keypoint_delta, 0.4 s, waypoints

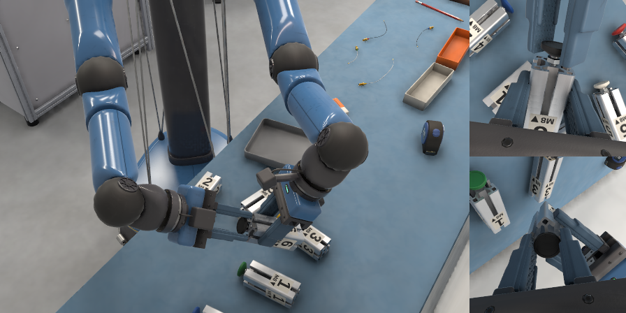R 8 717 510, 83 53 18, 20 -59 79, 29. L 52 737 517, -50 87 -7, -15 -1 99, 40. Camera 870, 0 73 69, 100 0 0

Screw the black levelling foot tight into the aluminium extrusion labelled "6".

R499504500493501542517481462 L500499499502500489500500509
